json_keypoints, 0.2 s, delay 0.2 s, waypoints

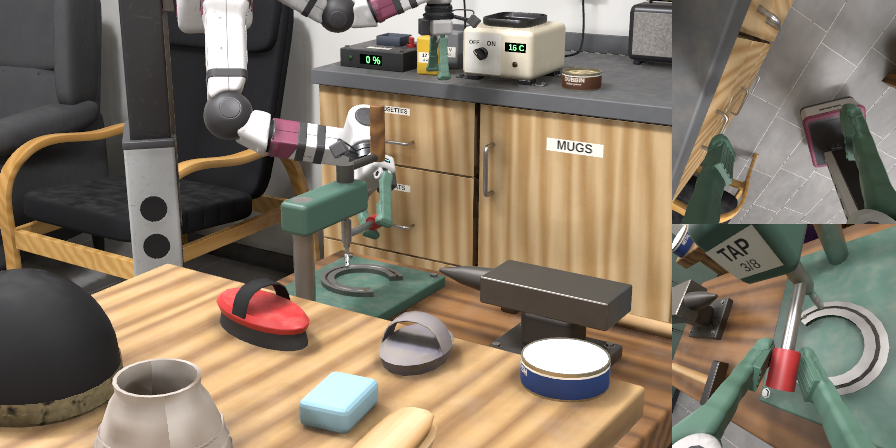R 264 -589 830, -5 -81 -58, -51 52 -68, 21. L 562 212 928, 0 0 -100, 0 -100 0, 100. Camera -47 -2283 1395, 13 94 -31, 99 -15 -3
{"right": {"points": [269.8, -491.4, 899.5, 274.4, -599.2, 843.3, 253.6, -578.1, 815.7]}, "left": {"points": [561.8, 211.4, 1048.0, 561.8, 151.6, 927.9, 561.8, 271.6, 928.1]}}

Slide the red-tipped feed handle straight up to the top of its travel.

{"right": {"points": [270.6, -491.4, 916.1, 273.3, -597.3, 857.7, 257.7, -581.8, 836.8]}, "left": {"points": [562.1, 211.6, 1047.7, 562.1, 151.7, 927.7, 562.1, 271.7, 927.8]}}
